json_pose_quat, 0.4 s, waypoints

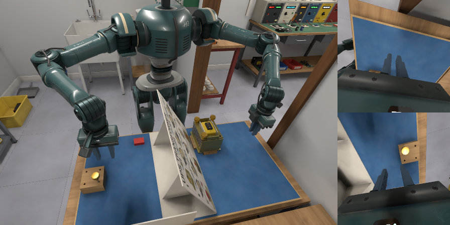R 462 -411 172, 0 0 -100, -24 -97 0, 36. L 541 226 105, 0 0 -100, 97 -23 0, 13. Base. Camera 869 -382 693, -67 34 -66, 42 91 4
{"right": {"position": [0.462, -0.411, 0.172], "rotation": [0.001, -0.993, 0.122, 0.000], "gripper": 0.036}, "left": {"position": [0.541, 0.226, 0.105], "rotation": [0.000, 0.785, 0.619, 0.000], "gripper": 0.013}, "base": [0.000, 0.000, 0.000]}

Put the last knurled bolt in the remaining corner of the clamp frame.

{"right": {"position": [0.480, -0.463, 0.135], "rotation": [-0.001, -0.999, 0.033, -0.003]}, "left": {"position": [0.541, 0.226, 0.104]}}
